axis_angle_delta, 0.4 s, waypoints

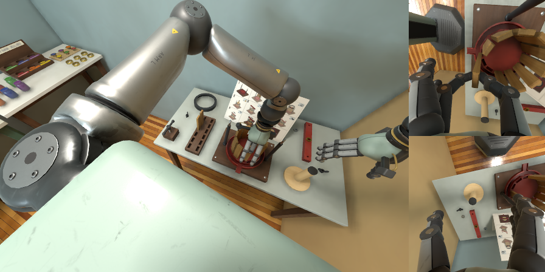R 497 -274 370, -1 0 -100, 0 100 0, 126, tips 0 -75 145, 23 74 147, 0 74 147, -23 74 147. L 473 6 239, -9 -1 -100, 99 12 -9, 5, tips 0 11 144, 23 -81 144, 0 -12 146, -23 -77 145. Base. Camera 116 36 798, 45 28 -85, 52 -85 0

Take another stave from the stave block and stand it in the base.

right position: -0.1 -0.1 0.0; rotation: -0.59 -0.75 -0.30 0.5; index: 0.0 0.0 0.0; middle: 0.0 0.0 0.0; ring: 0.0 0.0 0.0
left position: -0.1 0.0 -2.5; rotation: -0.06 -0.79 -0.61 0.1; gripper: 0.0; thumb: 0.0 -2.2 -1.2; index: 0.0 0.0 0.0; middle: 0.0 3.5 -2.2; ring: 0.0 -0.1 0.0
base: 0.0 0.0 0.0
